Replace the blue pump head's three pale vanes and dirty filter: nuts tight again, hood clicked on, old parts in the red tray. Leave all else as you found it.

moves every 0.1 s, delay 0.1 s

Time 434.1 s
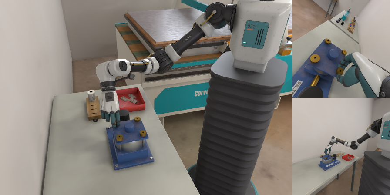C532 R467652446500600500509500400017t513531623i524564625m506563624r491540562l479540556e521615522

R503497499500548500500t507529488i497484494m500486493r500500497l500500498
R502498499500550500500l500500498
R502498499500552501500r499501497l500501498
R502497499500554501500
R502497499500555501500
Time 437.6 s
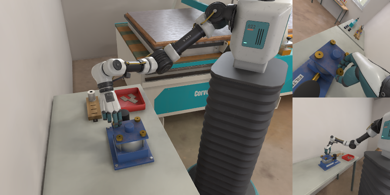C532 R467652446500600500537500407020t516529624i524563625m506564625r490540566l479539559e518612515

R501498499500505500500r500500497
R501498499500522500500t502532486m500484493r500500497l501501498
R501498500500539500500r500500497l500500498
R501498500500546500500r500500497l500500498
R501498500500548501500r500500497l500500498
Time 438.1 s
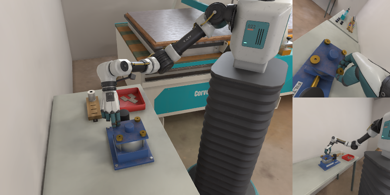C532 R467652446500600500507500400016t516531624i524562625m506563625r491540561l479540555e521616522

R501499499500550501500
R501499499500551500500r499501498l500501498
R500498500500552500500t503530487i498488495
R500499500501552500500
R500499501501553500500t505529488i497489496r500501499l500501499
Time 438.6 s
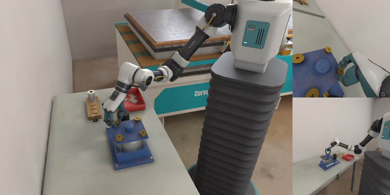C532 R467652445500600499424500435017t514531624i524561625m507564626r490541558l479540552e535628520

R500498502501553500500
R500498502501554500500t509530487m498481491r500501499l500501499
R501498503502553500500
R501498504502553500500t512530487r500502499
R501498504501552500500t514530487i498489496
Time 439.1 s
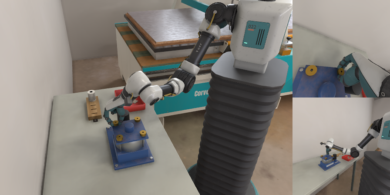C532 R467652444501600499404501527016t508532623i524560624m506565626r490542556l478542551e545628494

R502497504501538500500
R503497505501517500500t518529488m500480491
Rt520528489i497492497
Rt521527489
Rt516525491i497493497m499482492
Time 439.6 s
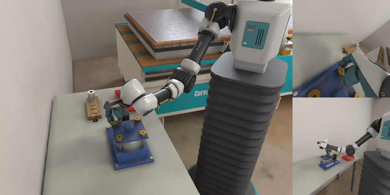C532 R466652444499600499430500571014t506533623i525558624m507566626r490543556l478542551e542620482

R503498504501502499500t509511497i498497498m499492497
Rt499500500i500500499m499500500
Rt499498500i500502500m500502500
Rt500495500i500504500m500504500
Rt504491500i500509501m500507499r500499502l500499501
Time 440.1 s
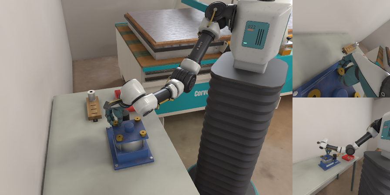C532 R467652444499600500430500572017t505531623i526560624m506568626r490543556l478542551e542620482

Rt506492501i498509501m500504499r500498506l501498505
Rt507496501i497507501m500499500r500499504l500499504
Rt505499501i498502501r500497504l500499503
Rm500498500r500498504l500500502
R500499499t502500500i500499500
